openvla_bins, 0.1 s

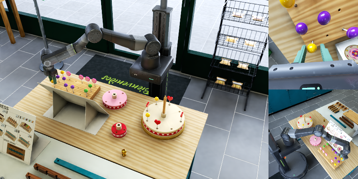R -598 -62 1994, 1 76 65, 75 43 -50, 40. Base. Camera 1346, -1 -76 -65

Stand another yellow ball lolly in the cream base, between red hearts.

128 128 129 128 128 128 92 128 128 128
